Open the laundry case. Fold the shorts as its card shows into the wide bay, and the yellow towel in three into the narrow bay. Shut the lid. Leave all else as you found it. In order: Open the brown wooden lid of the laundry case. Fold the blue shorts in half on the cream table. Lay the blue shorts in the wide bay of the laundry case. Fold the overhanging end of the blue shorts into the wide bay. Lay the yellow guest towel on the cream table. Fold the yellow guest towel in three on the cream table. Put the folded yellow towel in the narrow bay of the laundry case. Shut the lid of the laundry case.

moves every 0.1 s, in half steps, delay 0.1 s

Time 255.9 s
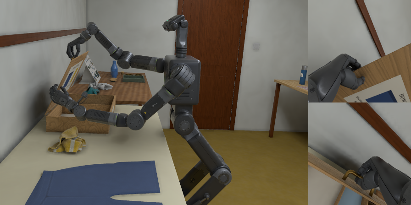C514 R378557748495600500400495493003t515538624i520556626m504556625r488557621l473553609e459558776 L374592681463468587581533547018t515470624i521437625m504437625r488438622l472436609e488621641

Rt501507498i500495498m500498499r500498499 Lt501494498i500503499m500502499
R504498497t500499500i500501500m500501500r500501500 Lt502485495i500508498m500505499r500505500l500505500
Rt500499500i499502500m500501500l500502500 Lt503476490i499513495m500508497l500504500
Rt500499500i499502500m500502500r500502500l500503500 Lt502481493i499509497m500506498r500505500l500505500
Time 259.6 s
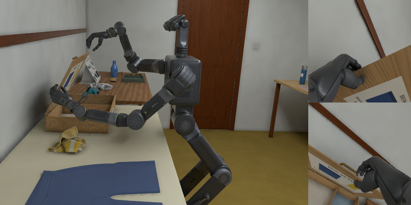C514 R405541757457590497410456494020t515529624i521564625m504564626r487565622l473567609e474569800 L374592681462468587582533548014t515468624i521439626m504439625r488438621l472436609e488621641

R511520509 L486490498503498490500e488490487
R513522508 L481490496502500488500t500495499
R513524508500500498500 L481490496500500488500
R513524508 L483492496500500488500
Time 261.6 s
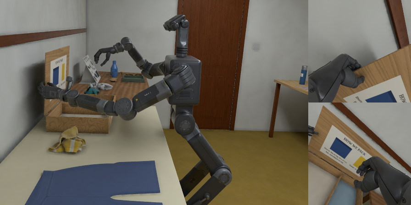C514 R416566769459591497409459494020t515529624i521564625m504564626r487565622l473567609e500581818 L356587679452482586587496548012t515466625i521439626m504439625r488438621l472436609e474602625

R504500497 Lt500500499
hold
hold
Lt500501500
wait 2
L502496498
L497496496499500496500
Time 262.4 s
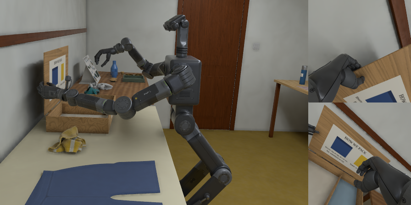C514 R416567769460591496409460494020t515529624i521564625m504564626r487565622l473567609e500581818 L356587680452483586587496548013t515467624i521439626m504439625r488438621l472436609e474602625

L494496497501500494500
L492496497501500492500
L492498499501500492500
L492498497501500494500
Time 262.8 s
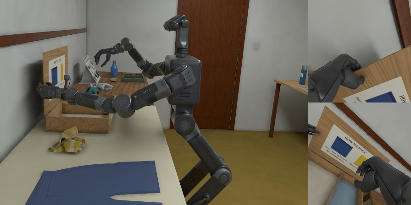C514 R416567769460591496409460494020t515529624i521564625m504564626r487565622l473567609e500581818 L354587679451485586587492548014t515468624i521439626m504439625r488438621l472436609e472597623

L492498497501500494500t501500501
L492498497499500492500
L491498495499500492500
L492498497501500494500
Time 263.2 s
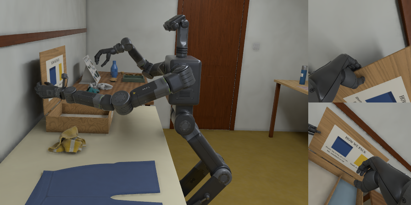C514 R416567769460591496409460494020t515529624i521564625m504564626r487565622l473567609e500581818 L352587679450487586587487548014t515468625i521439626m504439625r488438621l472436609e470593623

L492498497501500494500
L492498499501500492500t500499499
L492496497499500492500
L491498495499500492500
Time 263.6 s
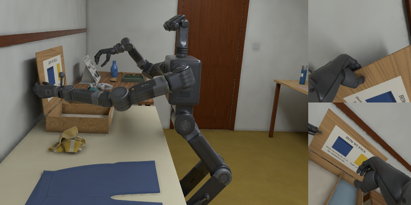C514 R416567769460591496409460494020t515529624i521564625m504564626r487565622l473567609e500581818 L349588679450489586586482548014t515468625i521439626m504439625r488438621l472436609e467587623

L491498495501500494500
L492498497501500494500
L494498499501500494500
hold
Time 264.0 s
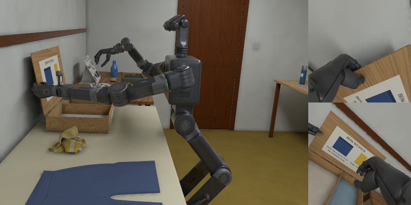C514 R416567769460591497409460494020t515529624i521564625m504564626r487565622l473567609e500581818 L347588679449491586585478548013t515467624i521439626m504439625r488438621l472436610e466583624

hold
hold
L502498498t500503500i500497500m500497500r500497500l500499499
L500498498500500498500t500506500i500494500m500494500r500494500l500496499
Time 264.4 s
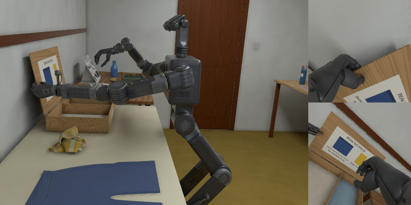C514 R416567769460591496409460494020t515529624i521564625m504564626r487565622l473567609e500581818 L347588679449491586585477548014t515468624i521439626m504438625r488438621l472435609e466582625

Ll500495499
L500496498500500498500l500495500
L500500498499500496500l501497500
L500498498l500499500
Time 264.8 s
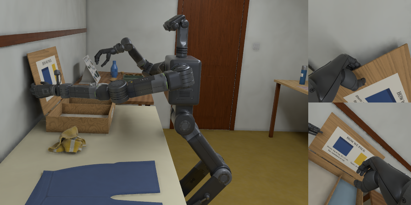C514 R416567769460591497409460494020t515529624i521564625m504564626r487565622l473567609e500581818 L346588679449493586584475548025t515473624i521433626m504433625r487432621l472429609e465580625

L499498496500500498500l500501500
L499498496500500498500
hold
hold
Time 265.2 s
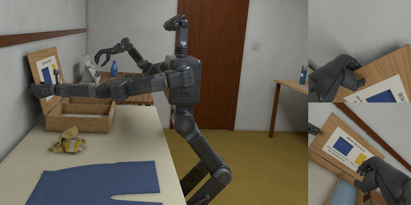C514 R416567769460591496409460494020t515529624i521564625m504564626r487565622l473567609e500581818 L345588679449494586584474548025t515473624i521433626m504433625r487432621l473430609e465579626

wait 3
L504498499
hold
hold
L502498498
hold
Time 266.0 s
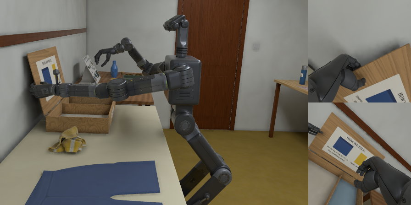C514 R416567769460591496409460494020t515529624i521564625m504564626r487565622l473567609e500581818 L345588679449494586584474548025t515473624i521433626m504433625r487432621l473430609e465579626

hold
L505496479
L507496461
L505496449
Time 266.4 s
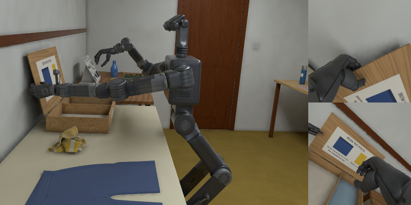C514 R416567769460591496409460494020t515529624i521564625m504564626r487565622l473567609e500581818 L345588677449494586584474548025t515473624i521433626m504433625r487432621l473430609e465579623

L505498451
L505498451
L506498455502502500500
L504496471
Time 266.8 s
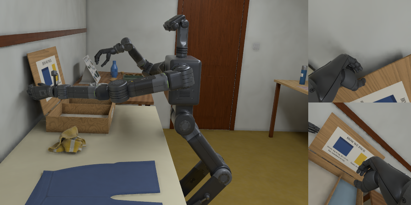C514 R416567769460591496409460494020t515529624i521564625m504564626r487565622l473567609e500581818 L346588667449494586584474548025t515473624i521433626m504433625r487432621l473430609e467579616

Le502506500
hold
hold
L504496497
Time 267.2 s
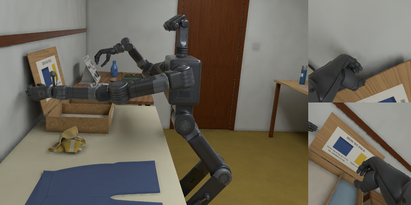C514 R416567769460591496409460494020t515529624i521564625m504564626r487565622l473567609e500581818 L346588664450493586584474547025t515473624i521433626m504433625r487432621l473430609e467580616

hold
hold
hold
Le501506504
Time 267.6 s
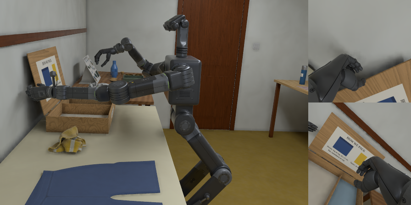C514 R416567769460591497409460494020t515529624i521564625m504564626r487565622l473567609e500581818 L346588664450493586584474547025t515473624i521433626m504433625r487432621l473430609e467580616

hold
Le501512506
hold
Le501514508
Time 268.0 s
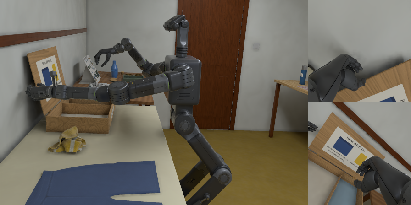C514 R416567769460591496409460494020t515529624i521564625m504564626r487565622l473567609e500581818 L346588664449493586584474547025t515473624i521433626m504433625r487432621l473430609e467582616

Le501516510
Le504518512
Le504518512
Le504518512
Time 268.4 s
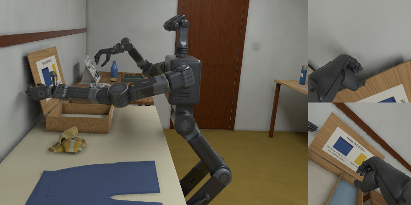C514 R416567769460591496409460494020t515529624i521564625m504564626r487565622l473567609e500581818 L346588664450493586584474547025t515473624i521433626m504433625r487432621l473430609e468585618

Le502520516
R503496496t500494500i500506500m500506500r500506500l500506500 L518494485499498504500t500506500i500494500m500495500r500495500l500495500e514526482
R503496490502498498500t500489500i500511500m500512500r500511500l500511500 L548488463499498510500t500511500i500489500m500489500r500489500l500491500e533534427
R504496483501498496500t500484500i500516500m500516500r500512500l500513500 L573484444498500516500t500516500i500484500m500484500r500484500l500485500e553548398
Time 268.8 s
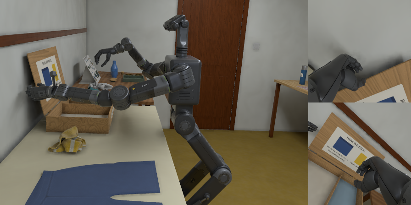C514 R416567769460592496409460494026t515526624i521567625m504567626r487568622l473570609e499581817 L348588663449493586584475548031t515476624i521430626m504430625r487430621l473427609e471590613

R505494479501500494500t500482500i500517500m500517500r500514500l500517500 L586482438498502518500t500517500i500483500m500483500r500483500l500483500e566562408
R504494483501502494500t500485500i500514500m500514500r500515500l500514499 L589478440501500520500r500488500e571564428
R502496486501500494500 L589476440501500520500t500507500
R502496488l500503499 L582478449494502517500
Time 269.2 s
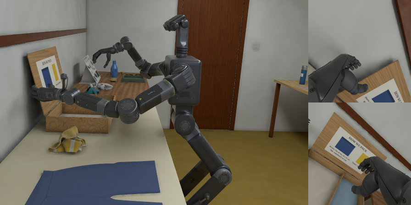C514 R416566765464593497407464493065t515507625i521587625m504587626r487586622l472590609e495580815 L365584650450487585586487549067t515494624i521412626m504412626r487411622l472409608e485603596

R504496485499500496500 L566478463481504507500m500499500
R504496483501500494500 L552478479469506498500
R502496484501500494500 L545478486465508493500
R502496484501500494500 L543480486465508493500
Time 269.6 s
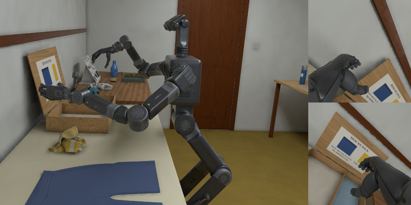C514 R417566762467595498406467493070t515504624i521589625m504589626r487589622l472592608e491580813 L378581643452499588588497548070t515496624i521411626m504411625r487410621l472409608e493600585

R504496483501500494500 L543478486465508493500
R506494483501500494500 L543478486463508493500
R504496485 L543478486462508491500
R504496485499500496500 L543478488464508491500
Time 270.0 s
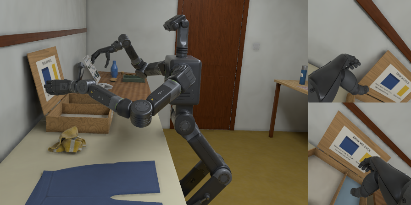C514 R417566759472596498404472493070t515504624i521589625m504589626r487590622l472592608e487579810 L386578640457524587590504543070t515496624i521411626m504411625r487410621l472409608e497591576

R502496486499500494500 L543478488465506493500
R502496486501500494500 L541480488463506493500e509452475
R504496485501500494500 L541480488463508493500e505450479
R504496483501500496500 L541478488462508491500
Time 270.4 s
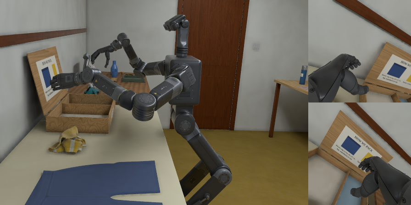C514 R417565756475597498403475493070t515504624i521589625m504589626r487590622l472592608e483578807 L394575637463549579592508538070t515496624i521411626m504411625r487410621l472409608e499581570

R504496485499500496500 L543480490464508491500
R504496485499500494500 L543480490464508491500
R504496485501500494500 L541480488465506493500
R502496486501500494500 L541480490463506493500
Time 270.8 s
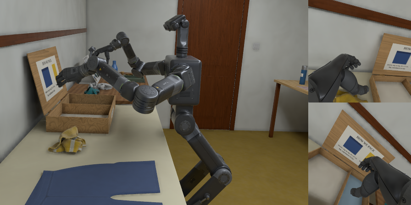C514 R418565753479598498402479493070t515504624i521589625m504589626r487590622l472592608e480577804 L403572635471570565595511530070t515496624i521411626m504411625r487410621l472409608e500573568

R502496486501500496500e489488491 L541480492463506493500
R504496485501500494500e492482497 L541480492462508491500
R504496485e491480495 L541480492464508491500
R504496485499500494500e491484495 L541482492464508491500
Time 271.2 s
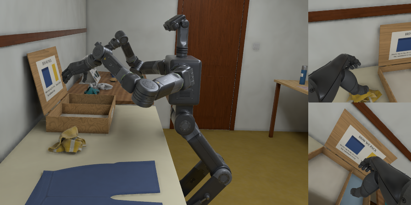C514 R418565750483599500402483492070t515504624i521589625m504589626r487590622l472592608e478574803 L412569632478586546597512522070t515496624i521411626m504411625r487410621l472409608e498566568

R504496485499500494500e491482493 L541480492463506493500
R504496485499500494500e494482497 L541484492463506493500
R504496483501500496500e494482497 L541484492464508491500
R502494486501500496500e494484497 L541484492464508491500
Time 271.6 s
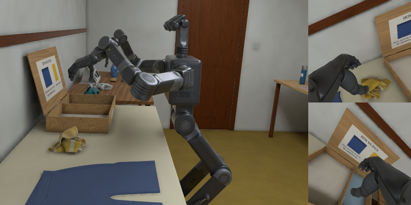C514 R419564747488599499401488493070t515504624i521589625m504589626r487590622l472592608e476570802 L420567629485596522598512515070t515496624i521411626m504411625r487410621l472409608e497560569

R502496486499500494500e493484495 L541482492465506493500
R502496488499500494500e493486495 L535486493469506492500
L522492497481504494500
R504498497
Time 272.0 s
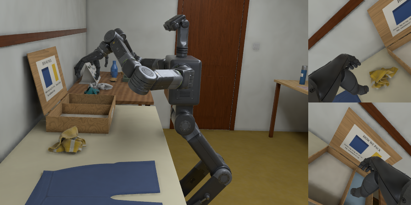C514 R419564744491600500401491493070t515504624i521589625m504589626r487590622l472592608e475567801 L428564627491600500599509508070t515496624i521411626m504411625r487410621l472409608e495555570

hold
hold
hold
hold
R502498502 L502498502
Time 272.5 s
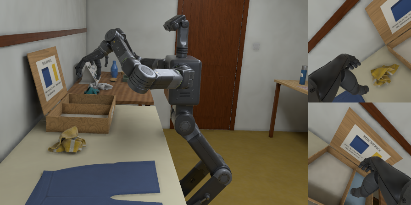C514 R419564744491600500401491493070t515504624i521589625m504589626r487590622l472592608e475567801 L428564627492600499599508508070t515496624i521411626m504411625r487410621l473409608e495555570

R503498504 L501498504
hold
hold
hold
B500501500
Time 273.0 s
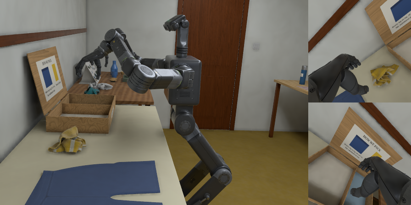C514 R419564744491600500401491493070t515504624i521589625m504589626r487590622l472592608e475567801 L428564627492600499599508508070t515496624i521411626m504411625r487410621l473409608e494555571

B498504500
B495509500
B493515500
B490521500
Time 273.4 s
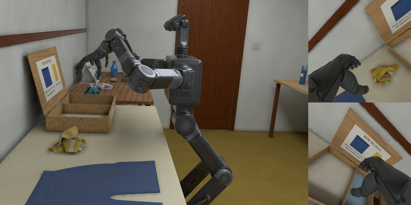C514 R421564742491600499401491493070t515504624i521589625m504589626r487590622l472592608e477567798 L429564625492600499599508508070t515496624i521411626m504411625r487410621l473409608e496555567

B487526500
B485531500
B483536501
B481541501
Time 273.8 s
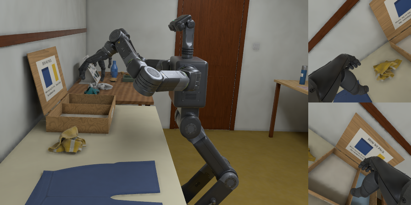C514 R428564728491600500401491492070t515504624i521589625m504589626r487590622l472592608e484567785 L437564612492600499599508508070t515496624i521411626m504411625r487410621l473409608e504555555

B478545500
B477549500
B475552500
B473556500
